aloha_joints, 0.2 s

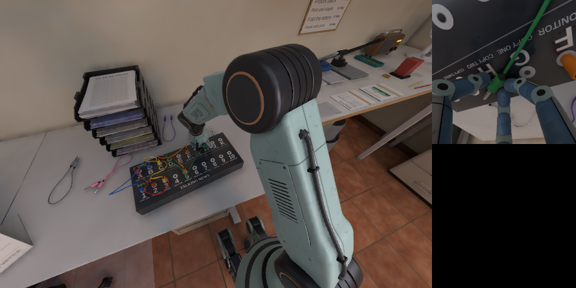R joints -16 24 102 -25 36 -4, 508 97 809, 21 -14 -97, 78 63 8, 15, tips 0 -29 146, 8 4 147, -8 4 147. Torso joints 150. Base. Camera 53 184 1394, 58 -21 -79, -34 -94 0
[-0.273, 0.425, 1.778, -0.434, 0.620, -0.068, 0.11, 0.000, -0.029, 0.146, 0.008, 0.004, 0.147, -0.008, 0.004, 0.147, 0.150, 0.000, 0.000, 0.000]

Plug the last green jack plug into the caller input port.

[-0.273, 0.427, 1.781, -0.435, 0.613, -0.066, 0.11, 0.000, -0.030, 0.146, 0.007, 0.004, 0.147, -0.007, 0.004, 0.146, 0.150, 0.000, 0.000, 0.000]
